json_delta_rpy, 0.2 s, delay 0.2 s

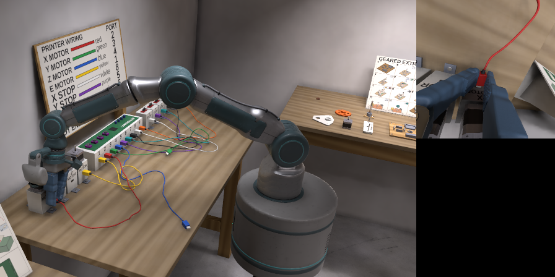R 672 370 886, 0 19 -98, -1 98 19, 15. Base. Camera -114 1342 1701, 26 -86 -43, -94 -32 7

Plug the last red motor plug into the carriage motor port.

{"arm": {"position": {"x": 0.2, "y": 0.2, "z": -0.5}, "rotation": {"roll": 0.0, "pitch": -0.4, "yaw": -0.1}, "grip": 0.27}, "base": {"forward": 0.4, "left": 0.1, "turn_left": -0.1}}
